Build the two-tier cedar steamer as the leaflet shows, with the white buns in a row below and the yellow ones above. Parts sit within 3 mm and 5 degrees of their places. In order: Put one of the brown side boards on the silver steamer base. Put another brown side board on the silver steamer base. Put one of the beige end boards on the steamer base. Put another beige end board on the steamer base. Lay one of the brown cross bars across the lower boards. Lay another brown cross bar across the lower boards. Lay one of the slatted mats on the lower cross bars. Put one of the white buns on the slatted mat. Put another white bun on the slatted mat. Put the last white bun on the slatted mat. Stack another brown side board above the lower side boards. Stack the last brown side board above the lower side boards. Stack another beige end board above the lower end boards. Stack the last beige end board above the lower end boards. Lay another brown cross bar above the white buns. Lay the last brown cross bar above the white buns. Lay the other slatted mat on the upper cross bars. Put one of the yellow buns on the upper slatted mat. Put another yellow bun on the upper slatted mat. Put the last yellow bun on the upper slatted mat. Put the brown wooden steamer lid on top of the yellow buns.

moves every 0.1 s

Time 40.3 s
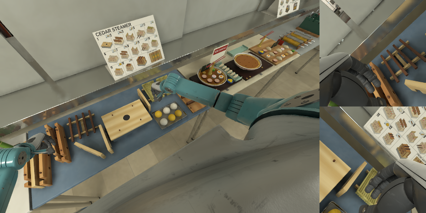C556 R497653372500600500447500585023t515528624i524566625m506566625e570593312 L378653298500600500553500415020t515471625i524435626m506436625e407599206 E469555

Re501503501 Le499503499
L500499500
R500499500e502506502 Le498506499
Re503507502 Le497508499
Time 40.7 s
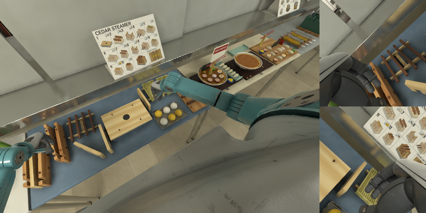C556 R497651372500600500447500585023t515528624i524566625m506566625e571592312 L379651298500600500553500415020t515471625i524435626m506436625e407598206 E469555

Re503508503 Le497509499
Re503507503 Le497508499
Re503508503 Le496509499
Re503510503 Le496511500
